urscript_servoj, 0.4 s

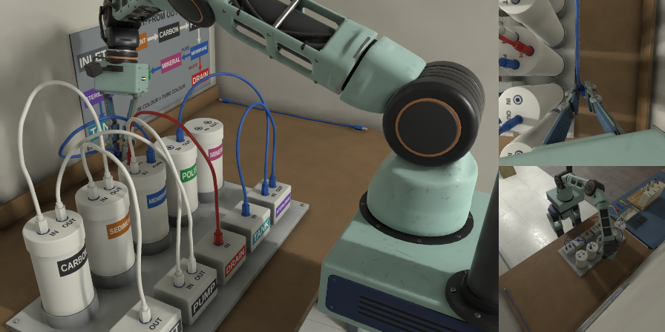R joints -3 66 -38 54 -131 -83 40, 647 -77 152, -10 28 -95, 95 30 -1, 14. Torso joints 432. Base. Camera -51 606 626, 43 -77 -48, -87 -50 1
servoj([-0.0442, 1.1533, -0.6657, 0.9492, -2.2940, -1.4479, 0.6940])
rq_move(229)
set_torso([0.432])
set_base([0.000, 0.000, 0.0000])

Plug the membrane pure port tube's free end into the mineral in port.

servoj([0.2663, 1.1207, -0.5719, 0.9530, -2.0839, -1.6654, 0.8059])
rq_move(254)
